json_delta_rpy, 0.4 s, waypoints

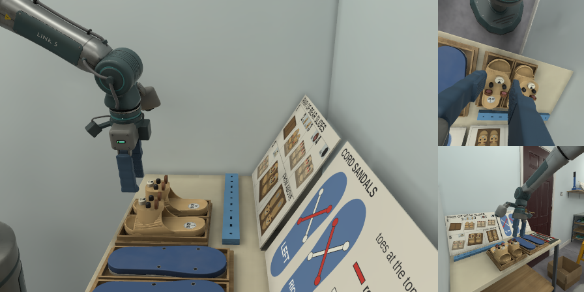R 420 -210 150, 14 19 -97, 57 78 23, 46. Base. Camera 111 -1013 517, 52 78 -34, 83 -56 0

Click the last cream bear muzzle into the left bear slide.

{"arm": {"position": {"x": -9.5, "y": 6.9, "z": 65.7}, "rotation": {"roll": 0.0, "pitch": 0.2, "yaw": 0.6}, "grip": 0.78}, "base": {"forward": -0.7, "left": 0.2, "turn_left": 0.0}}
